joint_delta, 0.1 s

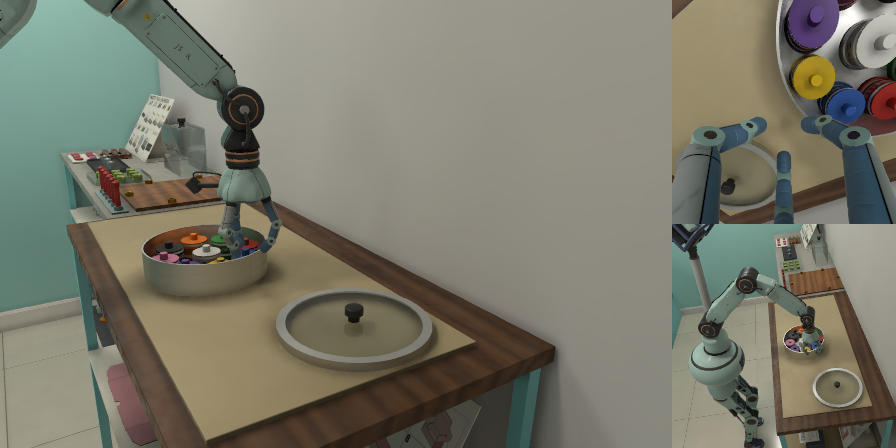R joints 12 35 96 2 44 -43, 520 -113 111, 1 0 -100, 87 50 1, 45, tips 0 -31 146, 27 15 146, -27 15 146. Torso joints 318. Base. Camera 169 -977 444, 51 81 -30, 85 -53 1

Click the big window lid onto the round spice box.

R544552417502530456499t500500500i500500500m500500500 B500500500
